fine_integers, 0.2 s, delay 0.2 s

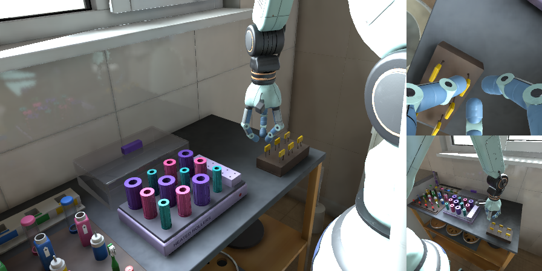R 362 -187 867, -3 1 -100, 100 4 -3, 19, tips 0 -18 146, 15 9 145, -14 8 145. Base. Camera -95 445 1272, 66 -60 -46, -69 -72 -5
36156,-18681,86654,-21603,-22447,246,1875,0,-1796,14577,1526,879,14539,-1438,820,14533,0,0,0

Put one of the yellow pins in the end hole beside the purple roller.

36419,-21352,84848,-21602,-22452,438,2356,0,-1975,14648,1707,970,14622,-1709,1005,14613,3,-2,0
